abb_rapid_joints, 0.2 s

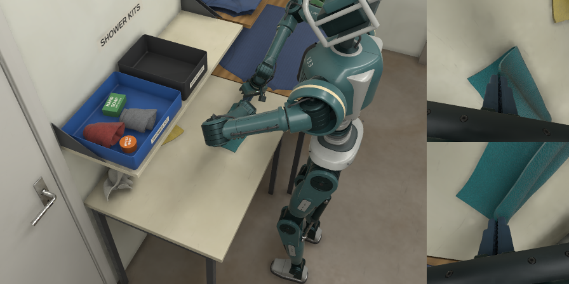R joints 75 37 -117 113 -141 60 -45, 405 -128 865, 35 6 -94, 56 79 26, 3. L joints 75 28 -119 112 -143 64 -30, 395 82 860, 37 -6 -93, 65 -70 30, 2. Torso joints 504. Base. Camera -87 1227 2255, 28 -59 -76, -91 -42 -1
T_ROB_R: MoveAbsJ [75.0,37.0,-117.3,113.2,-141.2,60.1,-45.4], vmax, fine, tool0;
T_ROB_R: g_MoveTo 3.4;
T_ROB_L: MoveAbsJ [74.8,27.8,-119.0,111.7,-143.3,63.9,-29.8], vmax, fine, tool0;
T_ROB_L: g_MoveTo 2.4;
Set_torso [504.2];
Set_base [0.0,0.0,0.0];

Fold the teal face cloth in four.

T_ROB_R: MoveAbsJ [72.5,36.5,-118.0,112.2,-143.8,59.5,-44.0], vmax, fine, tool0;
T_ROB_R: g_MoveTo 4.1;
T_ROB_L: MoveAbsJ [72.6,27.2,-120.1,110.8,-145.6,63.4,-28.3], vmax, fine, tool0;
T_ROB_L: g_MoveTo 3.6;
Set_torso [503.4];
